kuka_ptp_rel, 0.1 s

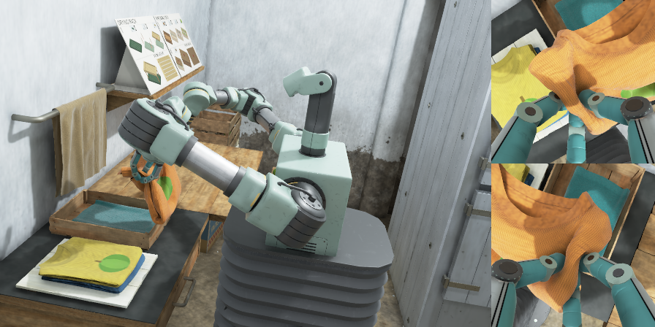R joints 108 59 -90 122 -121 94 -46, 495 -244 1060, 42 15 -89, -8 -98 -21, 5, tips 0 -16 144, 8 1 147, -7 2 146. L joints 116 7 -100 102 -115 83 -18, 495 -86 1059, 40 -17 -90, -6 -99 16, 4, tips 0 15 145, 5 -2 147, -9 0 147. Torso joints 334. Base. Camera 78 1097 1593, 9 -93 -35, -98 -14 11

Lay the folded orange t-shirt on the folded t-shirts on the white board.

R: PTP_REL {A1 0.00, A2 -0.34, A3 0.05, A4 0.15, A5 -0.11, A6 0.09, A7 0.46}
R: GRIP(26.1)
L: PTP_REL {A1 0.06, A2 0.40, A3 -0.01, A4 0.41, A5 -0.01, A6 -0.01, A7 0.01}
L: GRIP(30.8)
